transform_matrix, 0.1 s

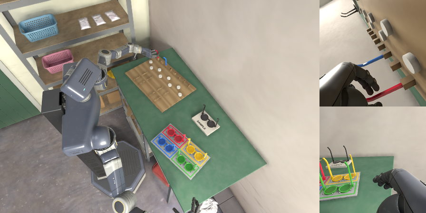R 411 -556 118, 8 75 -66, 96 12 24, 96, tips 15 -12 123, 21 106 124, 4 106 125, -13 107 122, -28 104 102. L 563 634 96, 94 26 -22, -27 96 -1, 19, tips 15 -29 125, 24 -63 125, 7 -64 125, -10 -40 66, -21 -39 59. Base. Camera 247 -667 1274, 14 54 -83, 97 -25 0
right matrix: -0.260 0.962 0.076 0.411 0.653 0.117 0.748 -0.556 0.711 0.245 -0.659 0.118; gripper: 0.096; thumb: 0.015 -0.012 0.123; index: 0.021 0.106 0.124; middle: 0.004 0.106 0.125; ring: -0.013 0.107 0.122; little: -0.028 0.104 0.102
left matrix: -0.213 -0.273 0.938 0.563 -0.066 0.962 0.265 0.634 -0.975 -0.005 -0.223 0.096; gripper: 0.019; thumb: 0.015 -0.029 0.125; index: 0.024 -0.063 0.125; middle: 0.007 -0.064 0.125; ring: -0.010 -0.040 0.066; little: -0.021 -0.039 0.059
base: 0.000 0.000 0.000

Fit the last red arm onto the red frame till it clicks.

right matrix: -0.260 0.963 0.076 0.411 0.651 0.117 0.750 -0.556 0.713 0.245 -0.657 0.118
left matrix: -0.214 -0.273 0.938 0.564 -0.065 0.962 0.265 0.634 -0.975 -0.004 -0.223 0.096; gripper: 0.009; thumb: 0.015 -0.036 0.125; index: 0.024 -0.059 0.125; middle: 0.007 -0.060 0.125
